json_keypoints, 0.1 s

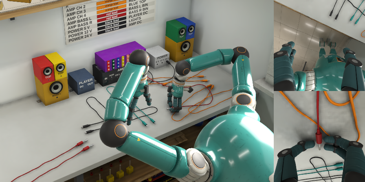R 451 -228 2, 10 15 -98, -79 62 1, 20, tips 0 -19 130, 12 18 130, -12 18 130. L 372 167 258, 0 0 -100, 0 -100 0, 126, tips 0 75 145, 12 -74 147, -12 -74 147. Base. Camera -384 1224 1231, 49 -67 -56, -80 -59 2
{"right": {"points": [438.3, -245.4, 119.8, 466.5, -240.2, 1.6, 434.9, -215.5, 2.0], "thumb": [0.0, -19.3, 129.5], "index": [11.5, 17.8, 130.3], "middle": [-11.5, 18.1, 130.3]}, "left": {"points": [372.4, 166.9, 377.9, 372.4, 93.8, 257.9, 372.4, 239.9, 257.9], "thumb": [0.0, 75.1, 145.4], "index": [11.5, -74.0, 146.6], "middle": [-11.5, -74.0, 146.6]}, "base": [0.0, 0.0, 0.000]}

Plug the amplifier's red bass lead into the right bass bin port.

{"right": {"points": [433.4, -252.3, 119.9, 461.8, -247.3, 1.6, 429.8, -222.3, 2.0], "thumb": [0.0, -19.5, 129.1], "index": [11.5, 17.7, 130.5], "middle": [-11.5, 18.2, 130.4]}, "left": {"points": [372.3, 166.6, 377.8, 372.2, 93.6, 257.8, 372.2, 239.7, 257.8]}}
